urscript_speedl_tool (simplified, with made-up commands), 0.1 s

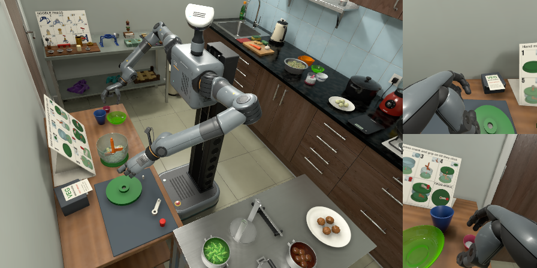R -476 1006 1378, -6 89 -45, -97 -17 -20, 61, tips 17 8 123, 27 85 125, 6 86 124, -13 41 66. L -209 865 712, -38 88 30, 62 0 78, 21, tips 17 -20 107, 26 -72 109, 6 -44 75, -13 -40 66. Base. Camera 1892, 8 66 75, 99 -12 0

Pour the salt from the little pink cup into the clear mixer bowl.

right: speedl(in_tool([-0.055, 0.083, -0.014, 0.15, -0.07, 0.58]), a=5)
right: rq_move(94)
right: set_thumb([0.000, 0.000, 0.000])
right: set_index([0.000, 0.000, 0.000])
right: set_middle([0.000, 0.000, 0.000])
right: set_ring([0.000, 0.000, 0.000])
left: speedl(in_tool([0.000, 0.000, 0.000, 0.00, 0.00, 0.00]), a=5)
left: rq_move(199)
left: set_thumb([0.000, 0.000, 0.000])
left: set_index([0.000, 0.000, 0.000])
left: set_middle([0.000, 0.000, 0.000])
left: set_ring([0.000, 0.000, 0.000])
set_base([0.000, 0.000, 0.00])
